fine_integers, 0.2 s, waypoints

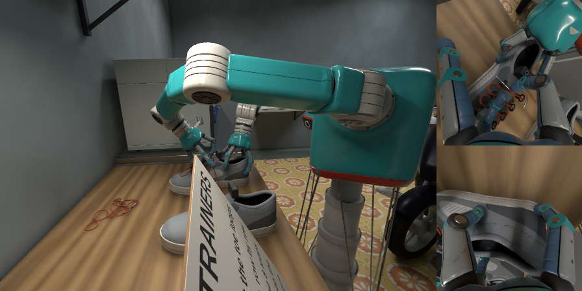R 369 172 53, 9 39 -92, -99 16 -3, 91, tips 0 -57 123, 59 0 123, 0 48 123, -54 0 123. L 439 220 101, -50 -37 -78, -60 -50 63, 13, tips 0 13 110, 96 0 109, 0 -13 111, -93 0 111. Base. Camera 100 817 364, 43 -85 -30, -89 -45 -3
36880,17233,5315,-18177,21177,3435,9133,0,-5692,12255,5883,0,12311,0,4781,12305,-5361,0,12295,43867,21988,10145,22661,-10832,-4166,1258,0,1287,11015,9586,0,10893,0,-1311,11099,-9319,0,11131,0,0,0

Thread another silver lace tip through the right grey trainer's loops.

36960,17213,5362,-18039,21272,3542,7725,-100,-2184,11754,1770,-1400,11718,-800,1387,11484,-461,-1200,10944,43384,22103,9802,22668,-10882,-4229,1576,0,1571,11328,9581,0,10895,0,-1316,11082,-9698,0,10810,-1,5,-11
